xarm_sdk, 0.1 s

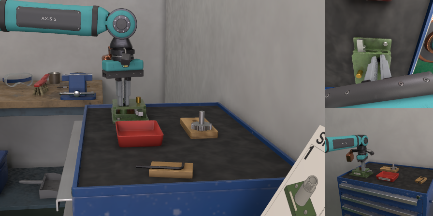R 690 -125 1018, 1 0 -100, -99 -17 -1, 8. Camera 494 -1310 1277, 25 94 -23, 97 -25 1
arm.set_servo_cartesian([689.5, -124.5, 1017.7, -179.6, -0.2, -80.5])
arm.set_gripper_position(65)

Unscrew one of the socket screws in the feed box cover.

arm.set_servo_cartesian([689.6, -124.1, 1018.3, -180.1, 0.1, -45.0])
arm.set_gripper_position(3)
